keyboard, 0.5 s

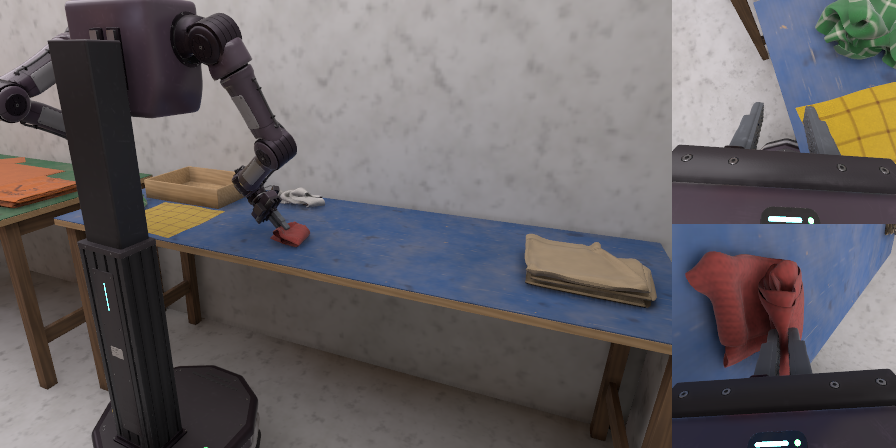R -167 532 1401, 65 61 -45, 52 -79 -33, 9. L -835 420 1514, -38 88 28, 71 8 69, 43. Base. Camera 576, 0 35 94, 100 0 0

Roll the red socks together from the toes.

R> r4 w1 i1 q2 z17
